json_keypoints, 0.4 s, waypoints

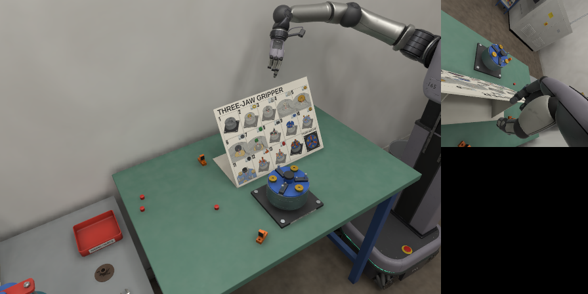R 595 -336 1162, 10 -7 -99, 61 79 0, 17, tips 12 19 104, 12 60 105, 5 36 62, -8 34 56. Base. Camera 1239 565 1721, -31 -70 -64, -90 44 -5
{"arm": {"points": [583.7, -327.7, 1281.3, 584.1, -351.1, 1162.1, 606.6, -321.7, 1162.2], "thumb": [12.4, 18.8, 104.2], "index": [12.4, 60.5, 104.9], "middle": [5.3, 36.4, 62.5], "ring": [-8.2, 33.6, 55.8]}, "base": [0.0, 0.0, 0.000]}

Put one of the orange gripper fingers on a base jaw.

{"arm": {"points": [584.1, -325.6, 1281.7, 584.5, -349.4, 1162.6, 607.1, -319.8, 1162.6], "thumb": [12.2, 18.6, 104.2], "index": [12.2, 60.5, 104.9], "middle": [5.2, 36.5, 61.9], "ring": [-8.3, 33.6, 55.9]}, "base": [12.9, -63.2, 0.053]}
